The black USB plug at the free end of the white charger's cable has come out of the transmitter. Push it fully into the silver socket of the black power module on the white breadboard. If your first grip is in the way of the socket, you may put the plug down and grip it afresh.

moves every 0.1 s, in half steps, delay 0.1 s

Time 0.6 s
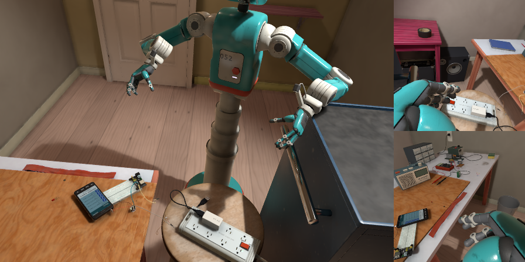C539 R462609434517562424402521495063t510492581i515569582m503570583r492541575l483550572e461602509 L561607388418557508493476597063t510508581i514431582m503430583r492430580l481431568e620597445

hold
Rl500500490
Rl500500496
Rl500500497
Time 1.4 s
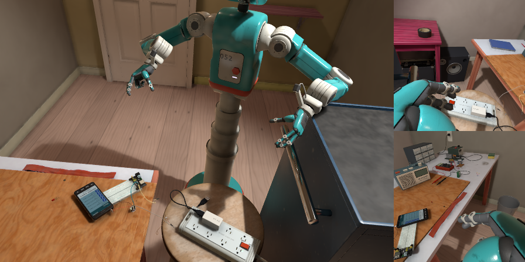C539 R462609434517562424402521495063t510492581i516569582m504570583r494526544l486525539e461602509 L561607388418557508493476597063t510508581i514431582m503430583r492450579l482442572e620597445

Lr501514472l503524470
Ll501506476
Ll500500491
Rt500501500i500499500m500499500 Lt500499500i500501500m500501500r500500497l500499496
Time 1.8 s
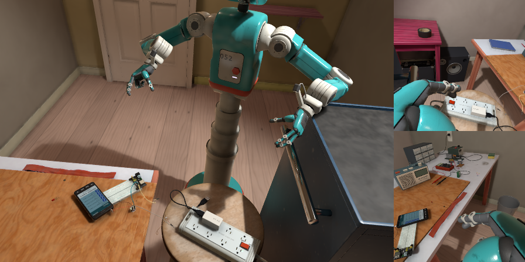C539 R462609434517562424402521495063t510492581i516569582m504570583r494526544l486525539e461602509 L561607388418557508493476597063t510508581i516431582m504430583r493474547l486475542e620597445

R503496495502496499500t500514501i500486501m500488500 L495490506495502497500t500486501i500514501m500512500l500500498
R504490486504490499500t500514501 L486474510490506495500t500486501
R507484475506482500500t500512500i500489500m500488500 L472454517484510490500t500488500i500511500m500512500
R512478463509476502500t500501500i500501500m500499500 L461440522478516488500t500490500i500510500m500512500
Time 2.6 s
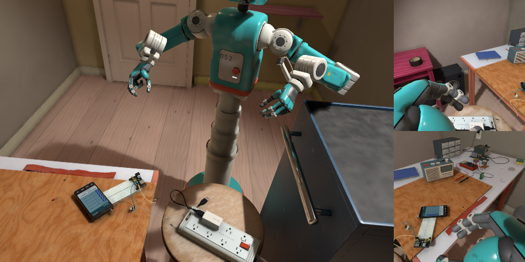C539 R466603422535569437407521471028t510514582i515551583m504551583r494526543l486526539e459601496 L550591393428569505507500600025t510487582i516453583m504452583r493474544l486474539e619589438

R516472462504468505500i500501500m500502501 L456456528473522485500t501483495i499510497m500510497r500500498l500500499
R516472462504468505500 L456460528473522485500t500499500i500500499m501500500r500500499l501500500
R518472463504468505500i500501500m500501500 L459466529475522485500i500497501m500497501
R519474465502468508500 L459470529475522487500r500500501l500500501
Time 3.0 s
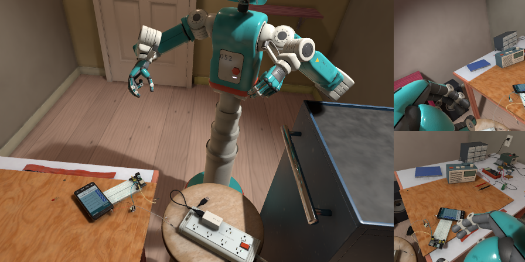C539 R470597414546573449415519450031t509511582i515551583m504552583r494526543l486526539e460598486 L541582399437578501524517596012t510479581i515457582m504457582r493474543l486474539e611589429

R519474467500470508500 L458476527473522487500i500498501
R519476467500470508500 L460480527473520487500
R520476469500470508500 L460486527473520487500
R520478471499470511500 L460490527473522487500
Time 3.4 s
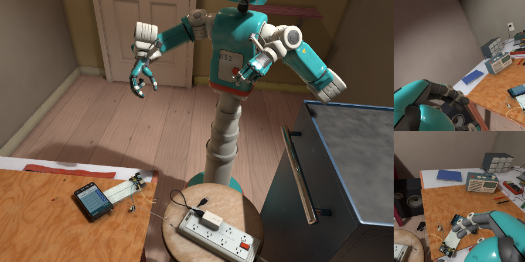C539 R474592406552576462428515432032t509510582i516552583m504552583r494526543l486526539e462594477 L532578404445584495540532586020t510484582i515454583m504454583r493474544l486474540e602588423

R520480471497468511500 L460494527473522487500
R521480473497468511500 L462496526473522487500
R522480475497470511500 L462500526473520487500
R522482477498472513500 L463504524471520488500
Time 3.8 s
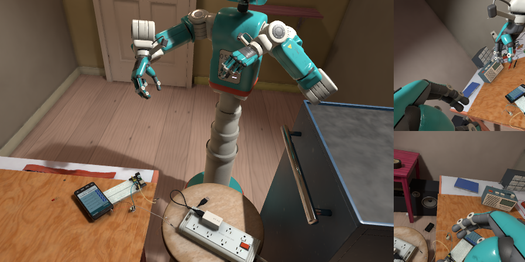C539 R479588400553580473445509417032t509510582i516552583m504552583r494526543l486526539e465590469 L524577408452587486557543570020t510484582i515454583m504454583r493474544l486474540e594587419

R522484477498472513500 L463508524472520490500
R523486479496472514500 L463510524472522490500
R523488480496472514500 L463514524472522490500
R524488482496472516500 L463516524472520490500
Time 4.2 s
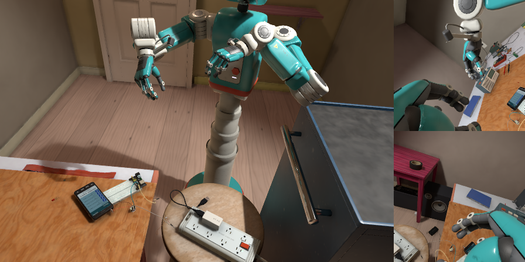C539 R483585394550585482463502407032t509510582i516552583m504552583r494526543l486526539e468585463 L516579413457586475570550551020t510484582i515454583m504454583r493474544l486474540e587587417

R526488482494472516500 L465518523472520490500
R526492484494472516500 L466520521470520490500
R527494486494472516500 L466522521470518492500
R528496488494472516500 L465524521470518492500
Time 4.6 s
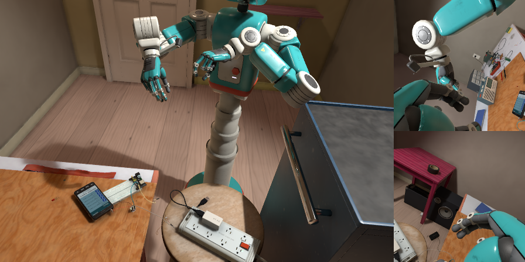C539 R488583390542590489483496402032t509510582i516552583m504552583r494526543l486526539e473581458 L508583416458583462580553528020t510484582i515454583m504454583r493474544l486474540e581588417

R528496489495474518500 L466526519470520492500
R529498491495474518500 L468528518469520493500
R529500491493474519500 L468530518469518493500
R529504493493476519500 L467530516469518493500
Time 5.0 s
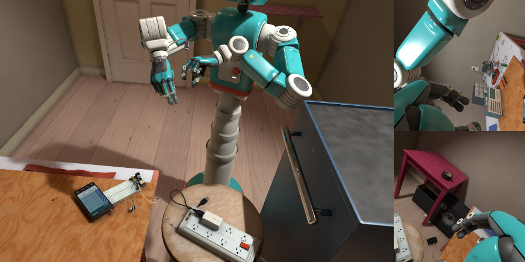C539 R493583387532595493504491400032t509510582i516552583m504552583r494526543l486526539e477577455 L500589420457575450585552505020t510484582i515454583m504454583r493474544l486474540e576591417

R532504495493476519500 L467530516469518493500
R532506497493476519500 L467530516469518493500
R533508498492476521500 L469532514469518495500
R533510498492476521500 L469532514469518495500
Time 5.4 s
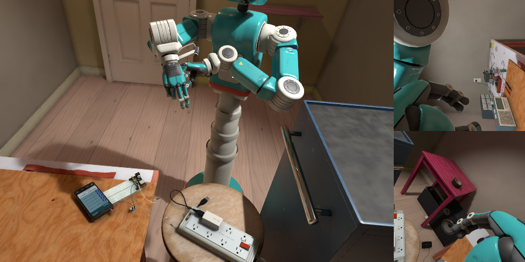C539 R499585385519598493523488403032t509510582i516552583m504552583r494526543l486526539e481576452 L493595422453565440587546482020t510484582i515454583m504454583r493474544l486474540e572594418

R535512500492476521500 L471532513469518495500
R536514502492478521500 L470532511467518495500
R537516504492478523500 L469532509467518495500
R539518503492478523500 L469532509467516495500
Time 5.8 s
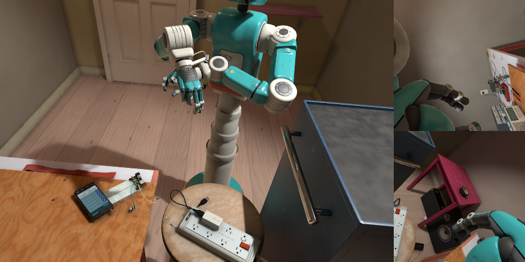C539 R506587384504599489541488410032t509510582i516552583m504552583r494526543l486526539e485577451 L486602424447551433585536460020t510484582i515454583m504454583r493474544l486474540e569597420

R539520505492480523500 L471532509468516497500
R540522507490480524500 L471530507468516497500
R542524508490480524500 L471530507468518497500
R543526510492480523500 L472528504468518497500
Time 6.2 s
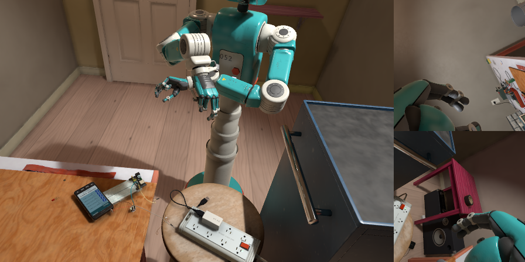C539 R514592384489598482556491418032t509510582i516552583m504552583r494526543l486526539e487579450 L479609425439536429579522443020t510484582i515454583m504454583r493474544l486474540e565599421

R545528511490480524500 L474526504468516499500
R545530511490482524500 L471526502468516499500
R541528511492484521500 L475522501470514498500
R532522509494488516500e510498497 L482514501477510499500
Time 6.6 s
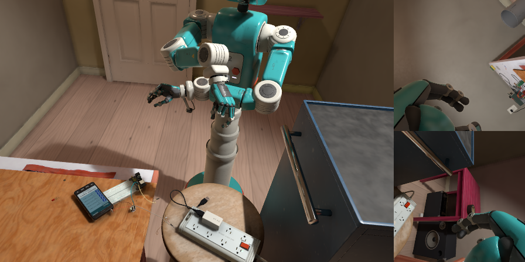C539 R523598385475593473568497427032t509510582i516552583m504552583r494526543l486526539e491582449 L473614425431520430572506431020t510484582i515454583m504454583r493474544l486474540e561601424

R519512509497494511500e504492499 L490508501487506500500
R506504507497498505500 L496502501
hold
hold
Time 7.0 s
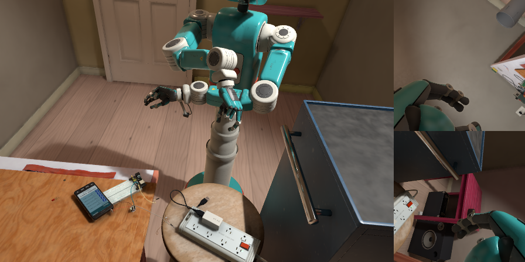C539 R527601386470591470571500430032t509510582i516552583m504552583r494526543l486526539e492582448 L471616425428514432569500428020t510484582i515454583m504454583r493474544l486474540e559602425

hold
hold
R501498504
R502498506 L504496505
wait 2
R499498504
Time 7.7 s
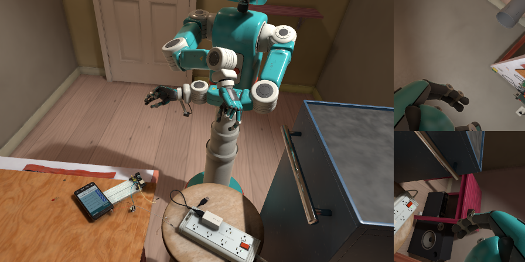C539 R527601386470591470571500430032t509510582i516552583m504552583r494526543l486526539e491582448 L471616425429514432569500428020t510484582i515454583m504454583r493474544l486474540e559601425

R499500504 L501502502
R501508504e501508498 L501508502e498510501
R501518504e501518498 L501518502e498522501
R501526502e501528496 L501526502e500534500
R499534502e501538496 L501534502e500544500
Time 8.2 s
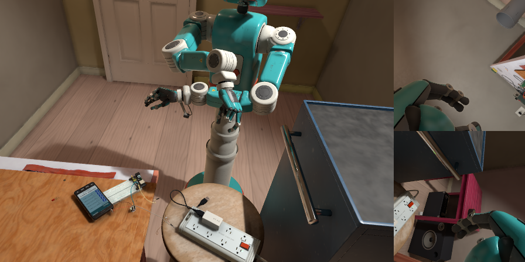C539 R527603387470591470571500430032t509510582i516552583m504552583r494526543l486526539e491584448 L471618425429515432569500428020t510484582i515454583m504454583r493474544l486474540e559604425

R499542504e499544496 L501542502e501552502
R501550504e499548496 L501548502e499558504
R501552504e499550496 L501550504e499558504
R501548504502500499500e499548496 L501548504e501552502
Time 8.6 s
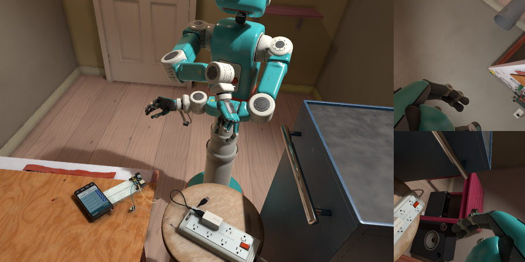C539 R527612386470591470571500430032t509510582i516552583m504552583r494526543l486526539e490593448 L471627425429515432569500428020t510484582i515454583m504454583r493474544l486474540e560615425

R501542504e501544496 L501544504e500548500
R501538504e499542496 L501538502e499544496
R501538502e498544494 L501538502e499544496
R501542502e498546494 L501540502e499546498
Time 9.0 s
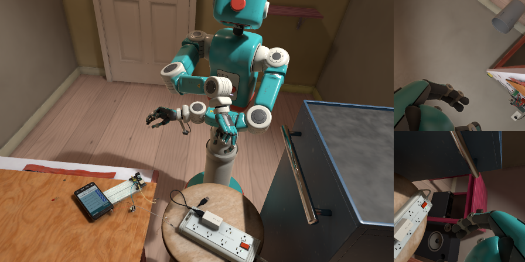C539 R527622387471591471571500430032t509510582i516552583m504552583r494526543l486526539e490603447 L471637425429515432569500428020t510484582i515454583m504454583r493474544l486474540e560626425

R501544504e497546497 L501542502e500548500
R499540504e497544497 L501540502e499546498
R499536502e498542494 L501538502e499544496
R501540502e498544494 L502540501e499546496
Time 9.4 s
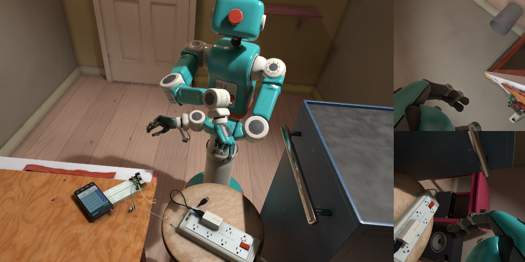C539 R527631387471591471571500430032t509510582i516552583m504552583r494526543l486526539e489613446 L471646425429515432569500428020t510484582i515454583m504454583r493474544l486474540e560636425

R501540502e498544494 L502540501e499546496
R501542504e496546495 L501542502e499548498
R501540504e496546495 L501540502e497546497
R501542504e496546495 L501540502e499546496
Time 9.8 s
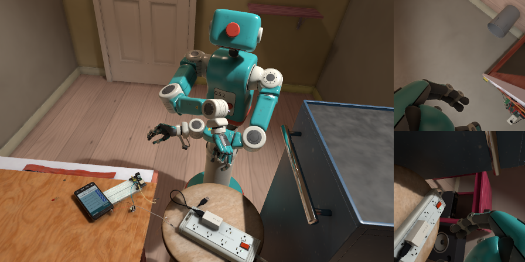C539 R527640386471591471571500430032t509510582i516552583m504552583r494526543l486526539e488622445 L471655425429515432569500428020t510484582i515454583m504454583r493474544l486474540e560646425

R501542502e496546495 L501540502e499546496
R501542502e496546495 L501542502e499548498
R499540502e496546495 L501540502e499548498
R499538504e496544495 L501538504e499546496
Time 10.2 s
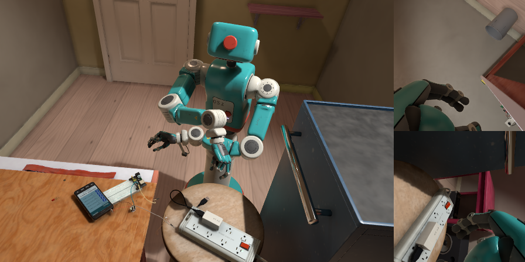C539 R527649386471591471571500430032t509510582i516552583m504552583r494526543l486526539e487632444 L471664425429514432569500428020t510484582i515454583m504454583r493474544l486474540e559656424

R501538504e498544494 L501540504e499546496
R501538502e498544494 L501540502e499546496
R501540502e498544494 L501540502e499546496
R501540502e496544495 L501538502e499546496
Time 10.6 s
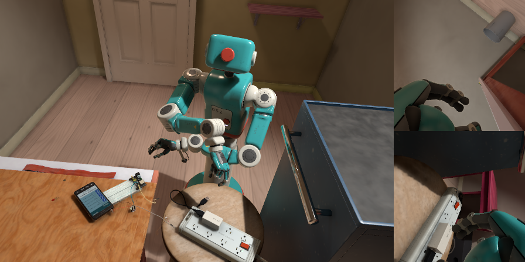C539 R527658386471591471571500430032t509510582i516552583m504552583r494526543l486526539e487641443 L471673425429515432569500428020t510484582i515454583m504454583r493474544l486474540e559666423

R501538504e496544493 L501536502e499548496
R501532504e498542492 L501532502e498546494
R501522504e498536492 L501526502e498538492
R501514504498500501500e498522494 L501514502e499526496
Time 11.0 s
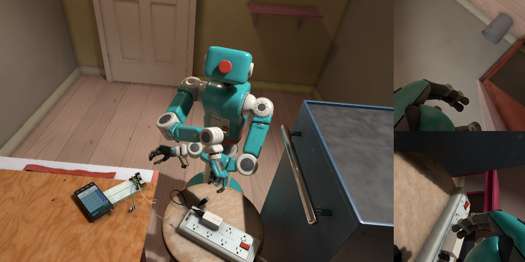C539 R527666387471591471571500430032t509510582i516552583m504552583r494526543l486526539e486650441 L471681425429515432569500428020t510484582i515454583m504454583r493474544l486474540e559677423

Re499510498 L502506501
hold
hold
hold
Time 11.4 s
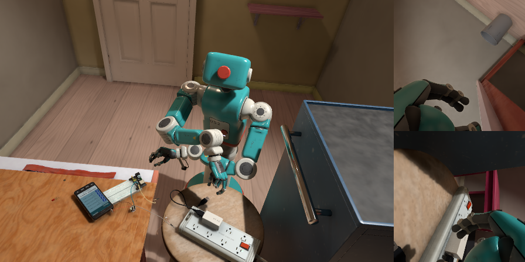C539 R527668387470591470571500430032t509510582i516552583m504552583r494526543l486526539e485653441 L471683425429514432569500428020t510484582i515454583m504454583r493474544l486474540e559680422

hold
R493510504505500494500t501501500m500499500
R485518505511500488500i500499500
R481522506518500482500
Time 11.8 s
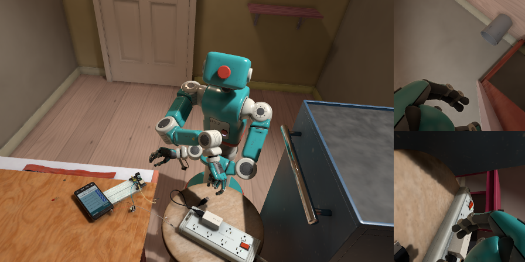C539 R526669387473592472571500430031t510510582i516552583m504552583r494526543l486526539e485654441 L471683425429514432569500428020t510484582i515454583m504454583r493474544l486474540e559680422

R480522504524502476500
R484518503527502473500
R488516502527502473500
R490514503527502471500
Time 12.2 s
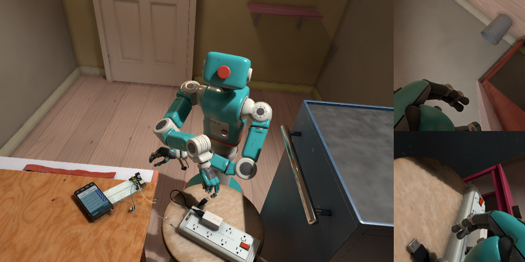C539 R522674388490599489571500429030t510511582i516551583m504551583r494526543l486526539e483657443 L471683425429515432569500428020t510484582i515454583m504454583r493474544l486474540e559680422

R490514503527502471500
R490514501527502473500
R492516502525500474500
R495518504520500477500
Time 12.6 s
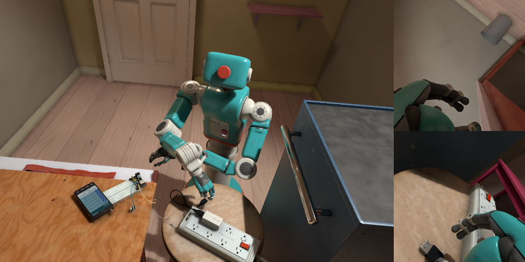C539 R521677388510599510570500428030t510511582i516551583m504551583r494526543l486526539e484658443 L471683425429515432569500428020t510484582i515454583m504454583r493474544l486474540e559680422

R497516503516500485500
R499510502
L501498502
R501498504500502500500
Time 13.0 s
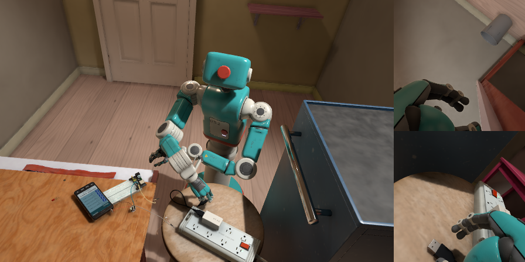C539 R520680388520596519570500428030t510511582i516551583m504551583r494526543l486526539e485659442 L471683425429515432569500428020t510484582i515454583m504454583r493474544l486474540e559680422

hold
R501500502500500500500
R501500502
hold
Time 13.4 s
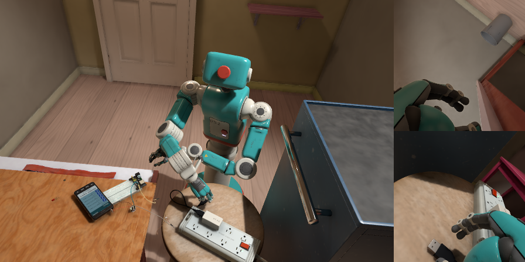C539 R520680388520596519569500428030t510511582i516551583m504551583r494526543l486526539e485659442 L471683425429514432569500428020t510484582i515454583m504454583r493474544l486474540e559680422

Re498494499
R501506504
R501512502
R501520502500496500500e502496499
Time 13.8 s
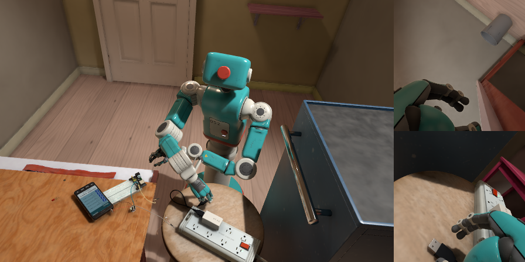C539 R520681388520596519569500428030t510511582i516551583m504551583r494526543l486526539e485659442 L471683425429514432569500428020t510484582i515454583m504454583r493474544l486474540e559680422

R501526502e501494498
R498524501500496500500e504496499
R501518502e506498498
R501508502
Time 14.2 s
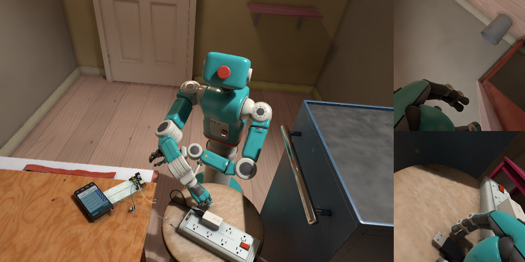C539 R520686387519596520571500430030t510511582i516551583m504551583r494526543l486526539e484658442 L471683425429515432569500428020t510484582i515454583m504454583r493474544l486474540e559680422

hold
hold
Rt500504500i500495500m499496500
hold
Rt500504500i500495500
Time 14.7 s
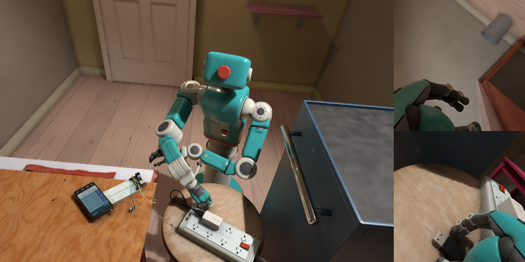C539 R520686387520596519572499430026t510513582i516548583m505550582r494526543l486526539e485658442 L471683425429515432569500428020t510484582i515454583m504454583r493474544l486474540e559680422

Rt500504500i500495500m499496501
Rt500504500i500495500
Rt500504500i500495500m499496500
Rt500504500i500495500m499500500
